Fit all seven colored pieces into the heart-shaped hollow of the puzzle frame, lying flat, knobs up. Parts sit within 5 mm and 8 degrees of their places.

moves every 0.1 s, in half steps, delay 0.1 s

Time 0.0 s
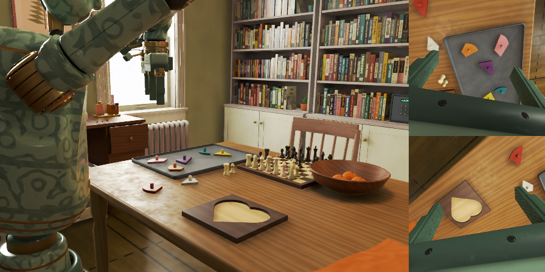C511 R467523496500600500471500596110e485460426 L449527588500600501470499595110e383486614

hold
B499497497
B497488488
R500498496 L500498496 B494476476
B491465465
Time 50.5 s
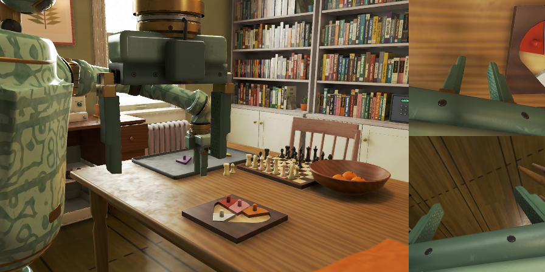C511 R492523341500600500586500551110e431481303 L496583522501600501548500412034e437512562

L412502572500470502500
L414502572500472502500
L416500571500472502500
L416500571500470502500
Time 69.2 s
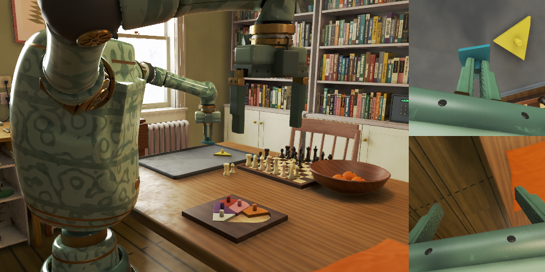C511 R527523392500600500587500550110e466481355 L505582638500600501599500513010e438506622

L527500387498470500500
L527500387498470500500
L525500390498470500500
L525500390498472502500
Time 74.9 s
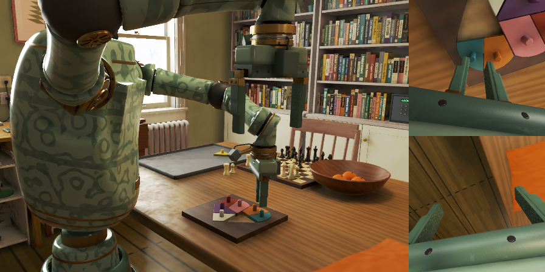C511 R527523392500600500587500550110e466481355 L540589478500600500491500600024e515521545

L485480608
L485492612
L483498612
L483500612
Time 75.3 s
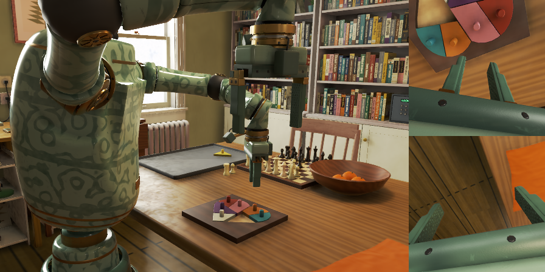C511 R527523392500600500587500550110e466481355 L537583499500600500491500600034e512516567

L484500614
L484502614
L483502612
L485500612
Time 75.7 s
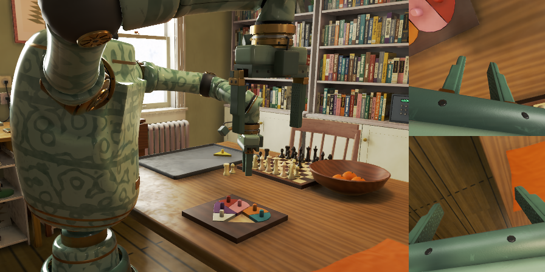C511 R527523392500600500587500550110e466481355 L535583524500600500491500600034e502516588

L485500612500500500500
L485500612
L483500610
L483500610
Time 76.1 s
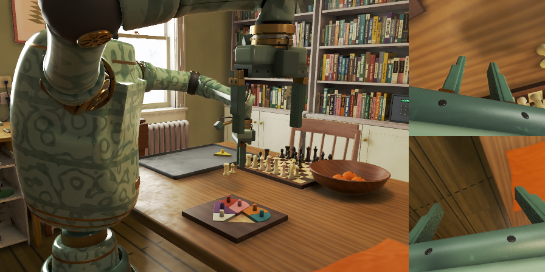C511 R527523392500600500587500550110e466481355 L533583546500600500491500600034e487515604

L485500610
L485500610
L485500610
L487498609500500500500
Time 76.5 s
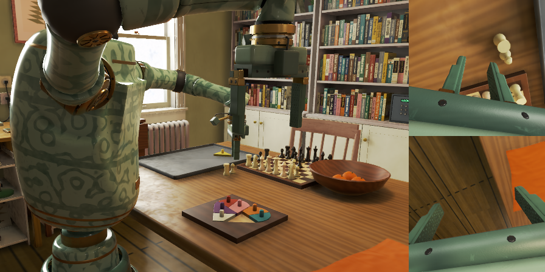C511 R527523392500600500587500550110e466481355 L530584573500600500491500600034e472513614

L487498609
L485500610
L485500610
L485498610
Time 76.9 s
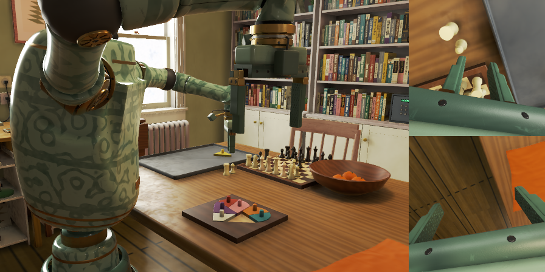C511 R527523392500600500587500550110e466481355 L527584598500600499491501600034e460512619

L485500610
L485500612
L487500609
L487504609502500498500
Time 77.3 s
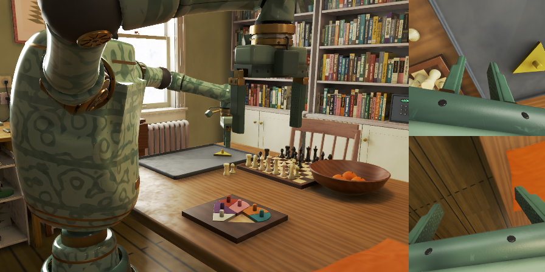C511 R527523392500600500587500550110e466481355 L525584620499600499492501600034e455511620

L487510604
L488516595
L492522569
L495524541
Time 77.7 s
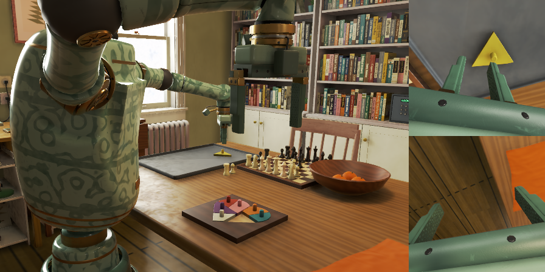C511 R527523392500600500587500550110e466481355 L522586646500600499492501600034e457513620

L499514516
L500504504
L500500500502500500500
hold
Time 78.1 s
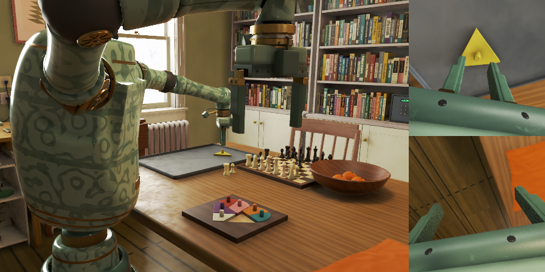C511 R527523392500600500587500550110e466481355 L522589651500600499492500600034e460515619

L500500500
L500512500
L500524500
L500530500e512504495
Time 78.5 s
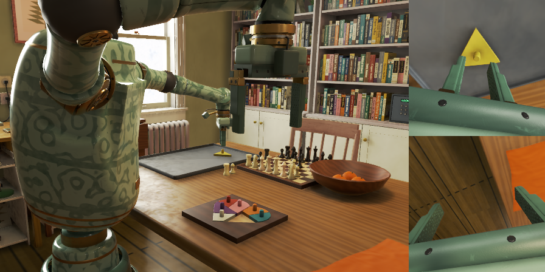C511 R527523392500600500587500550110e466481355 L522590651500600500492500600034e460515619

L500532500
L500526500
L498522498
L498510500
